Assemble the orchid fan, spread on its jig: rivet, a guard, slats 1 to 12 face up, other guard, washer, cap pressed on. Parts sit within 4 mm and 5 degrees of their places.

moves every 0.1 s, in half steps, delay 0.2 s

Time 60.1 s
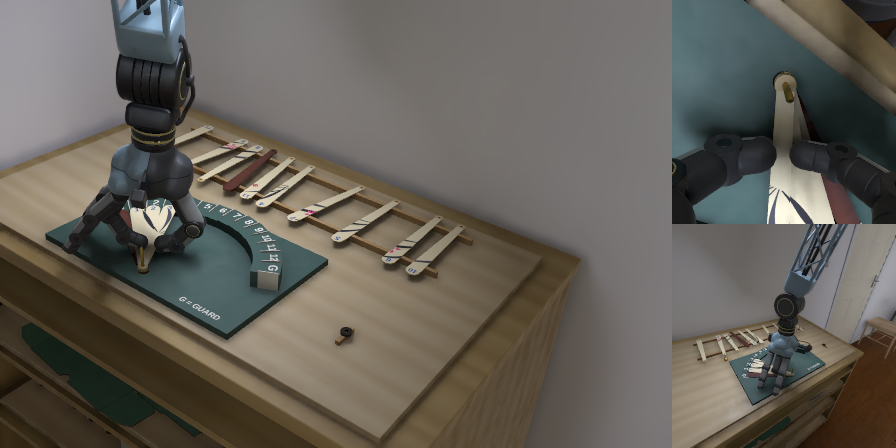C532 R447665494493600501400493505010t500482658i530610668m500515660r470611668e448490450

hold
R500494500
R500484500
R505470504500502500500i500504497r500504497
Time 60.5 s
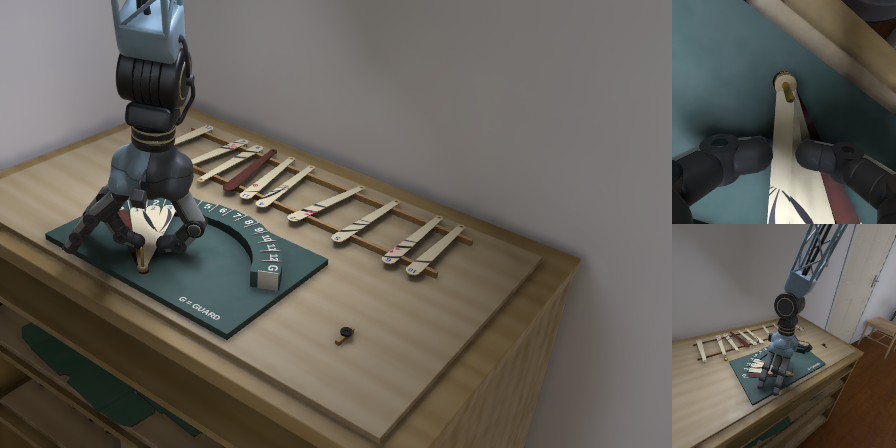C532 R447665494493600501400493505016t500479658i530610668m500519661r470611668e448490450

R510462511500504500500i500509494m500499499r500509494
R524458529500508500500i500511492r500511492
R537460548500512500500t500501500i500509493r500508493
R554468568500514500500i500505496m500499500r500504496
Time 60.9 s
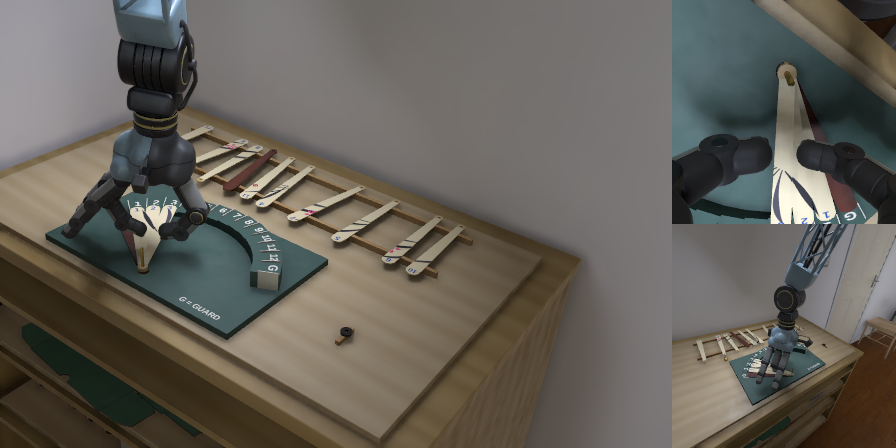C532 R448659496494600501400494507017t500479657i530617664m500519661r470617663e447487446

R564478581498516499500i500503497r500505496
R570490586499516497500r500505496
R571496589499516497500
R569500588501516498500i500501499r500503497
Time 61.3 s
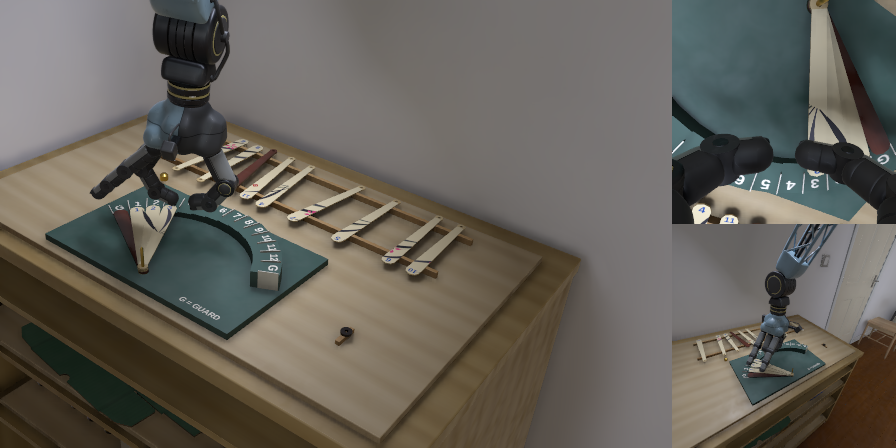C532 R459653510494600501402494518015t500480657i530623658m500519660r470620661e449488445

R569502588501516498500
R570502586501514498500
R570502586499514497500
R569502588499516497500
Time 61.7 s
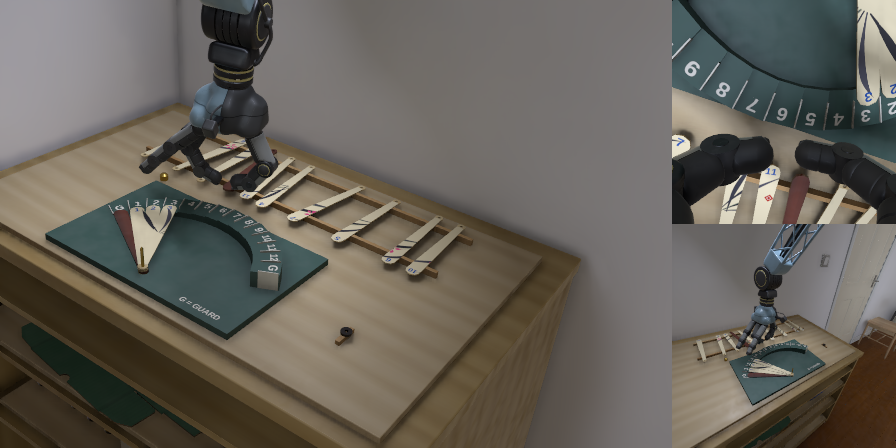C532 R473653527495600501404494528015t500480657i530624657m500518660r470624657e453497452

R569506588502516496500
R569510588502514496500
R569518583501514498500
R559524576499514497500
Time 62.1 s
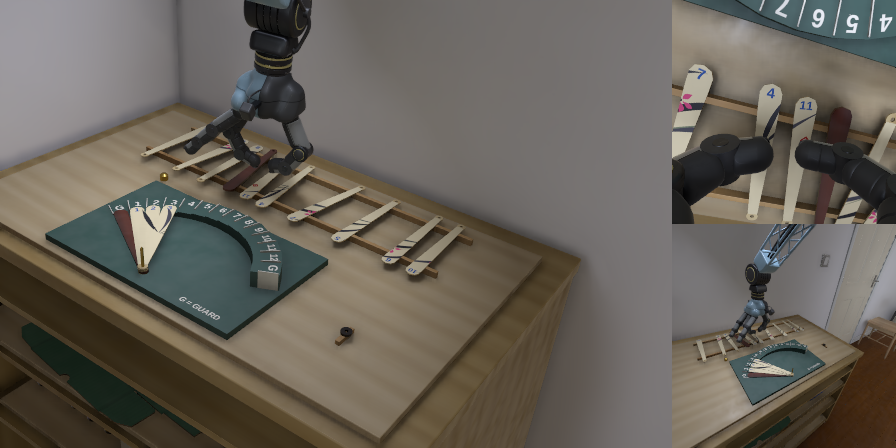C532 R487653545496600502408495538015t500480657i530624657m500518660r470624657e456509461

R547526560500514496500
R529520538
R517514519501504498500
hold
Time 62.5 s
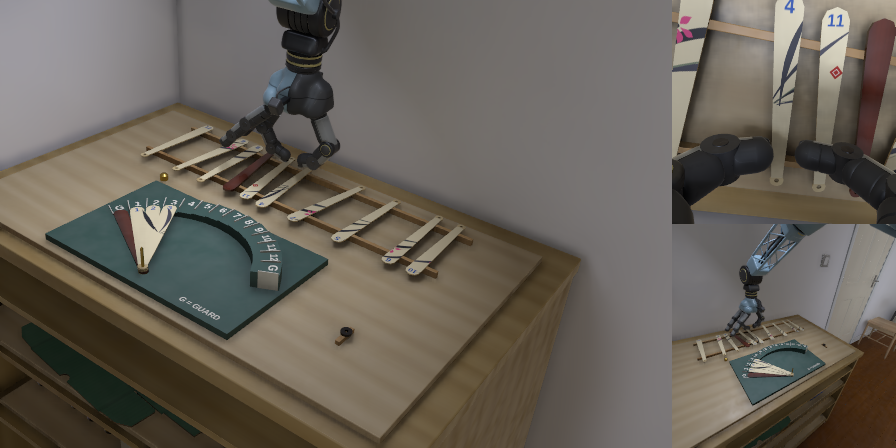C532 R498657559496600501412496547015t500480657i530624657m500518660r470624657e457525471

hold
hold
hold
hold
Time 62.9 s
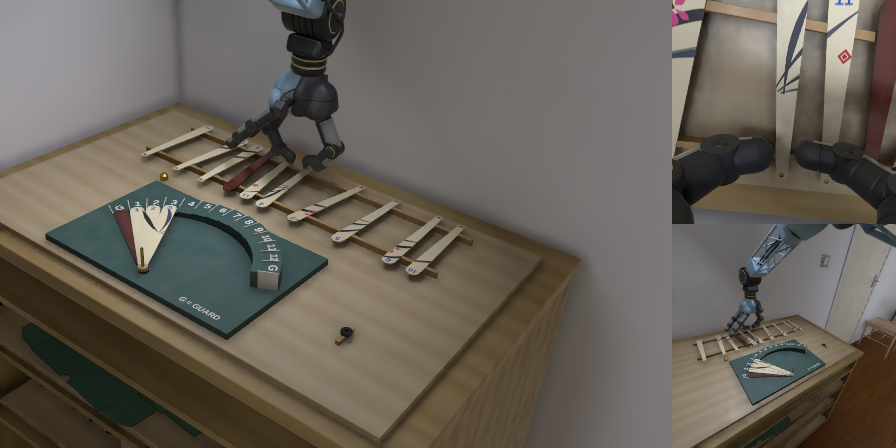C532 R499659561497600501412497548015t500480657i530624657m500518660r470624657e458528473

R500516504
R499532506
R499540506
R500532504
R500520500
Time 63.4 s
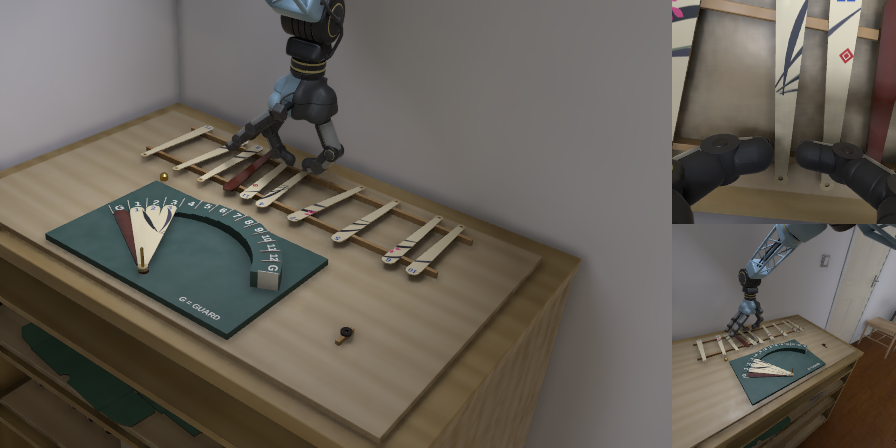C532 R499662561497600501412497548015t500480657i530624657m500518660r470624657e458531474

R500514500t500501500m500498500
Rt500504500m500495500
R500504500m500495500
R501502498503502504500t500504501m500495500
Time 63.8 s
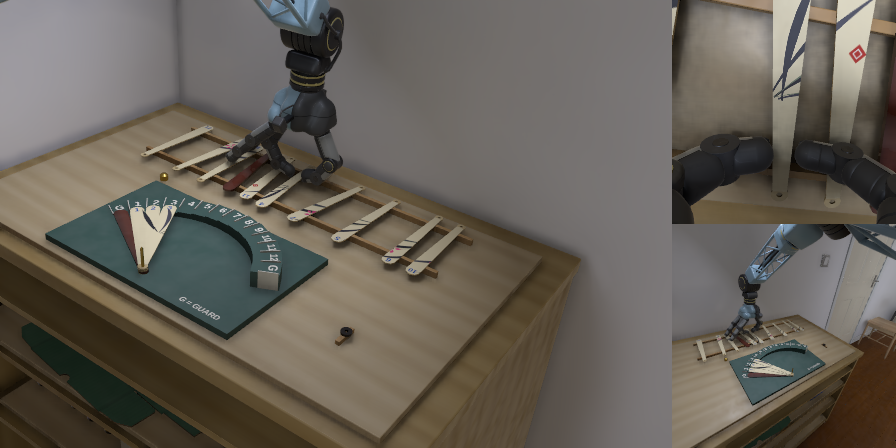C532 R499667562497600501412497548015t500480657i530624657m500518660r470624657e458534475

R501500498504502506500t500499500m500498499
R501494498504500506500t500501499i500497503m500495497r500496503
R498488499504500506500t500501498i500493506r500493506
R496474498503506504500t500503498m500495498r500493506
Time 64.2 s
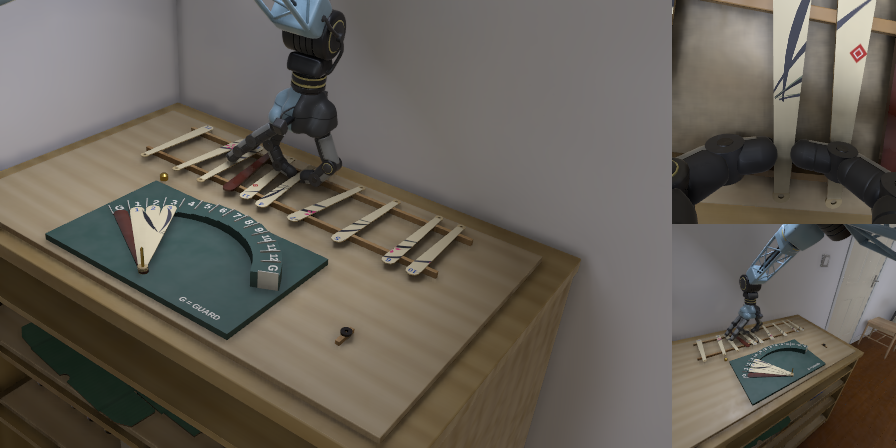C532 R500667562495600503413494548009t500483658i530624657m500515661r470624657e459535474

R497462492502516501500r500493505
R488452479500540500500i500495503r500493505
R476450462498564499500t500503499i500495504m500496498r500494504
R463452443498582499500i500495504
